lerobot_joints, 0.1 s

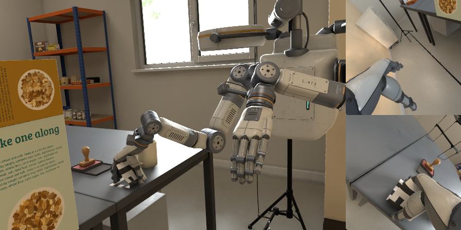R joints 30 14 21 85 -29 -97 46, 449 -455 756, -3 2 -100, 17 -99 -2, 83, tips 15 -2 125, 21 96 126, 4 96 125, -13 96 122, -27 96 106. L joints 77 13 -68 87 41 -93 63, 531 -16 891, 0 0 -100, -100 0 0, 96, tips 15 12 123, 21 -106 124, 4 -106 125, -13 -107 122, -28 -104 102. Torso joints 462. Camera 1153 202 1136, -82 -54 -17, -54 84 -7
{"right_j1.pos": 30.4, "right_j2.pos": 14.1, "right_j3.pos": 21.2, "right_j4.pos": 85.2, "right_j5.pos": -28.9, "right_j6.pos": -96.5, "right_j7.pos": 45.6, "right_grip.pos": 86, "right_thumb_x.pos": 14.8, "right_thumb_y.pos": -1.9, "right_thumb_z.pos": 124.8, "right_index_x.pos": 21.1, "right_index_y.pos": 95.9, "right_index_z.pos": 125.6, "right_middle_x.pos": 3.7, "right_middle_y.pos": 95.5, "right_middle_z.pos": 125.3, "right_ring_x.pos": -12.7, "right_ring_y.pos": 96.1, "right_ring_z.pos": 121.9, "right_little_x.pos": -27.4, "right_little_y.pos": 96.2, "right_little_z.pos": 106.4, "left_j1.pos": 77.2, "left_j2.pos": 12.6, "left_j3.pos": -68.1, "left_j4.pos": 87.1, "left_j5.pos": 41.4, "left_j6.pos": -92.8, "left_j7.pos": 63.4, "left_grip.pos": 100, "left_thumb_x.pos": 15.0, "left_thumb_y.pos": 12.0, "left_thumb_z.pos": 123.1, "left_index_x.pos": 21.1, "left_index_y.pos": -105.6, "left_index_z.pos": 124.2, "left_middle_x.pos": 4.0, "left_middle_y.pos": -106.2, "left_middle_z.pos": 125.3, "left_ring_x.pos": -12.6, "left_ring_y.pos": -106.9, "left_ring_z.pos": 121.5, "left_little_x.pos": -28.2, "left_little_y.pos": -104.4, "left_little_z.pos": 102.2, "t1.pos": 461.8}

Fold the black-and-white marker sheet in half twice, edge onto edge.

{"right_j1.pos": 30.0, "right_j2.pos": 13.4, "right_j3.pos": 20.7, "right_j4.pos": 85.7, "right_j5.pos": -29.5, "right_j6.pos": -97.0, "right_j7.pos": 46.1, "right_grip.pos": 98, "right_thumb_x.pos": 14.8, "right_thumb_y.pos": -7.8, "right_thumb_z.pos": 124.4, "right_index_x.pos": 21.1, "right_index_y.pos": 102.0, "right_index_z.pos": 125.1, "right_middle_x.pos": 3.7, "right_middle_y.pos": 104.6, "right_middle_z.pos": 125.3, "right_ring_x.pos": -12.7, "right_ring_y.pos": 102.3, "right_ring_z.pos": 121.9, "right_little_x.pos": -27.9, "right_little_y.pos": 101.5, "right_little_z.pos": 104.0, "left_j1.pos": 77.2, "left_j2.pos": 12.5, "left_j3.pos": -68.1, "left_j4.pos": 86.9, "left_j5.pos": 41.5, "left_j6.pos": -92.8, "left_j7.pos": 63.4, "left_grip.pos": 100, "left_thumb_x.pos": 15.0, "left_thumb_y.pos": 12.0, "left_thumb_z.pos": 123.1, "left_index_x.pos": 21.1, "left_index_y.pos": -105.6, "left_index_z.pos": 124.2, "left_middle_x.pos": 4.0, "left_middle_y.pos": -106.2, "left_middle_z.pos": 125.3, "left_ring_x.pos": -12.6, "left_ring_y.pos": -106.9, "left_ring_z.pos": 121.5, "left_little_x.pos": -28.2, "left_little_y.pos": -104.3, "left_little_z.pos": 102.2, "t1.pos": 461.7}
